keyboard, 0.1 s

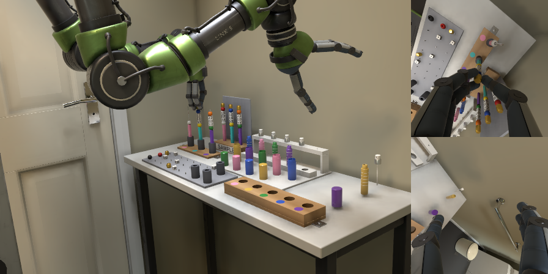R 266 116 927, 78 58 26, 61 -79 -5, 126, tips 0 -75 146, 12 74 147, -12 74 147. L -42 246 1496, 0 100 0, 47 0 88, 2, tips 0 11 145, 12 -11 147, -12 -5 146. Base. Camera 416, -2 24 97, 100 7 0

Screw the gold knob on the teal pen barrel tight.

L> q12 z6 thumb 0 1 0 index 0 -1 0 middle 0 -1 0
